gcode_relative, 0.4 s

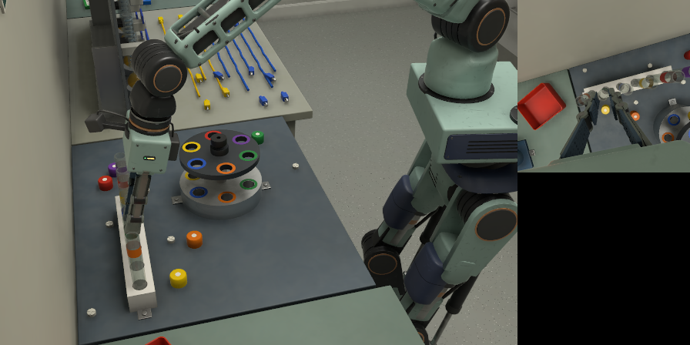R 657 302 156, 25 6 -97, 22 -98 0, 23. Camera 463 1125 853, -2 -80 -59, -100 3 -1

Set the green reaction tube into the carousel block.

G91 G1 X-7.2 Y-8.8 Z53.2 A0.0 B0.0 C0.0 S0.0
